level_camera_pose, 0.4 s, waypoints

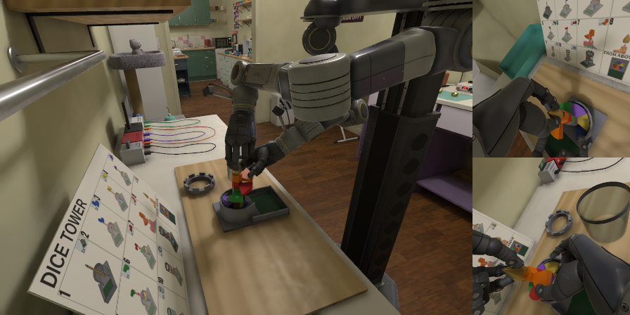R 8 377 622, -59 42 -69, -59 36 72, 38, tips 19 9 124, 15 81 126, 6 43 74, -10 40 66, -21 39 59. L -17 319 585, -3 100 6, 16 -6 99, 12, tips 15 -30 124, 24 -54 125, 7 -61 126, -10 -43 56, -22 -42 50. Base. Camera 502, -2 46 89, 100 4 0
R502594405441542431441536572038t500500500i500500500m500500500r500500500l500500500 L496580396497600506516494599012t500500500i500500500m500500500r500500500l500500500 B500500500

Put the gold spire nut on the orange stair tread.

R502596406441544432441534573023t482514498l500500499 L496581396497600507516494599000t500491498m499510495l501500500
